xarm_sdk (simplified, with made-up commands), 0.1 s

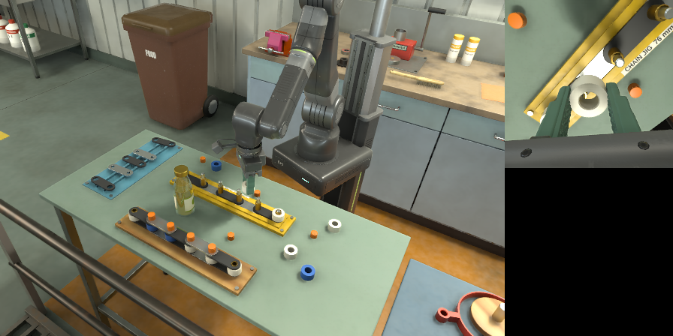R 457 82 970, -1 0 -100, -42 -91 0, 34. Base. Camera 1015 736 1689, -52 -60 -61, -77 64 3
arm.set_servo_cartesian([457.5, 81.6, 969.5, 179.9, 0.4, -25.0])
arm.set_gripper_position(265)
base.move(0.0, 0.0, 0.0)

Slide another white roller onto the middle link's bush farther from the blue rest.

arm.set_servo_cartesian([458.2, 47.5, 959.0, 180.1, 0.0, -26.5])
arm.set_gripper_position(0)
base.move(-0.1, 0.1, 0.0)
